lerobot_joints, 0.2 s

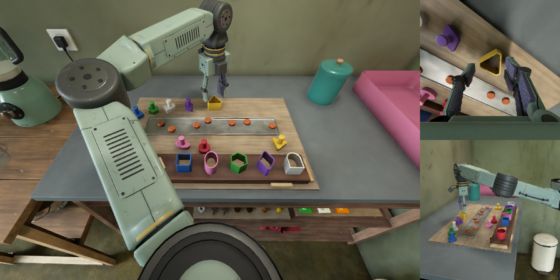R joints -41 107 87 82 73 95 -75, 795 -13 892, 0 0 -100, 54 -84 0, 57. Torso joints 572. Base. Head 0 50. Camera 233 0 1298, 65 0 -76, 0 -100 0
{"j1.pos": -41.5, "j2.pos": 107.1, "j3.pos": 87.3, "j4.pos": 82.4, "j5.pos": 73.4, "j6.pos": 95.0, "j7.pos": -74.6, "grip.pos": 47, "t1.pos": 572.1, "forward.pos": 0.0, "left.pos": 0.0, "turn_left.pos": 0.0, "pan.pos": 0.1, "tilt.pos": 49.8}

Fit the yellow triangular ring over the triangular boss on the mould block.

{"j1.pos": -41.6, "j2.pos": 106.6, "j3.pos": 87.7, "j4.pos": 82.9, "j5.pos": 73.9, "j6.pos": 94.3, "j7.pos": -74.8, "grip.pos": 47, "t1.pos": 572.1, "forward.pos": -0.1, "left.pos": 0.1, "turn_left.pos": 0.0, "pan.pos": 0.2, "tilt.pos": 49.8}
